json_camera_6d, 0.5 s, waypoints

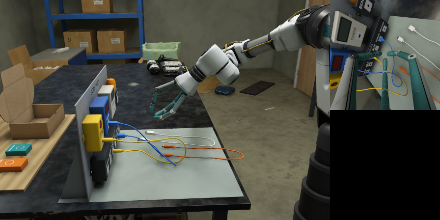R -37 16 1053, -68 64 34, 72 67 17, 17, tips 0 -18 199, 12 6 200, -12 7 199. Camera 541, -2 -93 -36
{"arm": {"position": [-0.037, 0.016, 1.053], "rotation": [0.121, -0.361, 0.925, 0.719, 0.675, 0.169], "gripper": 0.017, "thumb": [0.000, -0.018, 0.199], "index": [0.012, 0.006, 0.200], "middle": [-0.012, 0.007, 0.199]}}

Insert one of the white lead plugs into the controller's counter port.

{"arm": {"position": [-0.029, 0.076, 1.150], "rotation": [0.161, -0.363, 0.918, 0.710, 0.689, 0.147], "gripper": 0.017, "thumb": [0.000, -0.018, 0.199], "index": [0.012, 0.006, 0.199], "middle": [-0.011, 0.007, 0.199]}}
